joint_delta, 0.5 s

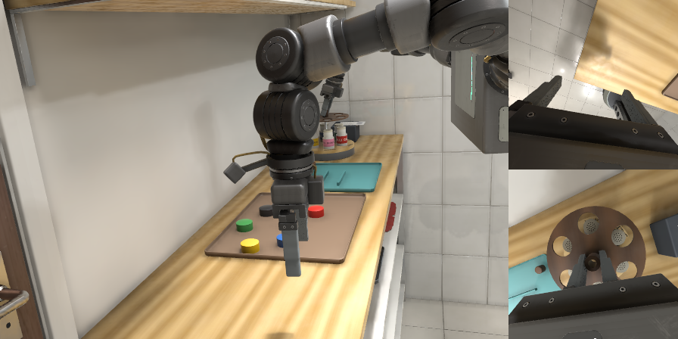R joints 107 73 -107 56 -72 5 91, 508 -750 175, 33 -10 -94, -30 -95 0, 23. L joints 130 59 -143 93 -72 19 117, 480 540 182, 0 0 -100, 0 -100 0, 110. Torso joints 766. Base. Camera 382 1220 504, 21 -94 -27, -98 -19 -10

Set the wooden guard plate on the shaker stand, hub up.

R488502501503512501503477 B500500500
